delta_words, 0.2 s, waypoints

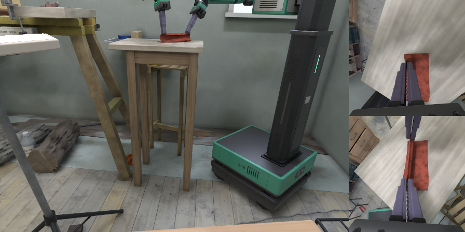R 70 69 1218, -41 79 -45, -45 26 86, 2. L -49 71 1156, 12 97 -23, -45 25 86, 2. Camera 923, 1 40 92, 100 -2 0

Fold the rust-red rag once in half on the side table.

R left 5 down 7 away 7 ccw 1 open 2 L left 5 down 8 away 6 ccw 1 open 2
